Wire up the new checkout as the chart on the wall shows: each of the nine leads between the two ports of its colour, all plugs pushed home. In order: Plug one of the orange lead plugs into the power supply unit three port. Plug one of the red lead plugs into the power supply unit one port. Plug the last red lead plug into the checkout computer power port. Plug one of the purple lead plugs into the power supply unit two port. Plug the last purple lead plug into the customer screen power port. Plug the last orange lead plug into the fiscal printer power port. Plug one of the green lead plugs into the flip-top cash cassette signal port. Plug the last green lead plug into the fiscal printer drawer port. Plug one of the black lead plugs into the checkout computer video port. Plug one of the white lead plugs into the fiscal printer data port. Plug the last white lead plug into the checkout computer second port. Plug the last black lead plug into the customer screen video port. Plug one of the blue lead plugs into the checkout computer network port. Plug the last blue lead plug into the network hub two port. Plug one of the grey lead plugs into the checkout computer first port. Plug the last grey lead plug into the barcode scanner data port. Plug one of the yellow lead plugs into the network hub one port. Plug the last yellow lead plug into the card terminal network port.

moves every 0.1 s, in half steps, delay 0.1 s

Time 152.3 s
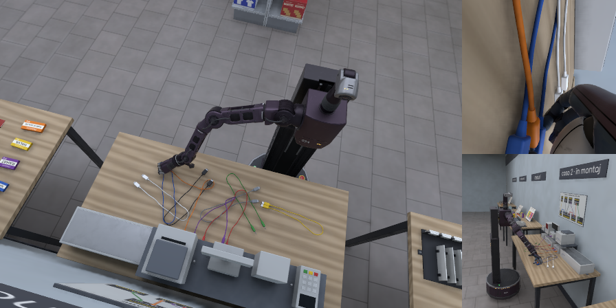C564 R426852396443569544438500421015t514520591i514559592m505537562r492534555l482533550e497770425

R525498483
R525500487
R517498493
R508498499
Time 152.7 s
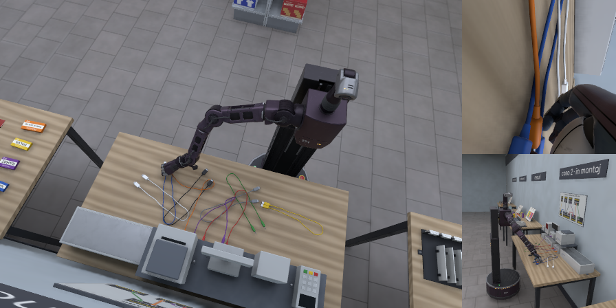C564 R430852394443569544438500421015t514520591i514559592m505537562r492534555l482533550e497769425

hold
hold
Rt501505500i501495500
hold
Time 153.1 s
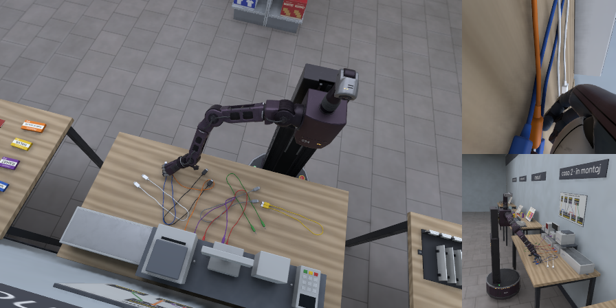C564 R431852394443569544438500421015t514520591i514559592m505537562r492534555l482533550e497769426

Ri501495500
Rt500501499i500498499
Rt501508496i502491496m500500498r500500499l501500498
Rt502517491i503483490m500500497r500500497
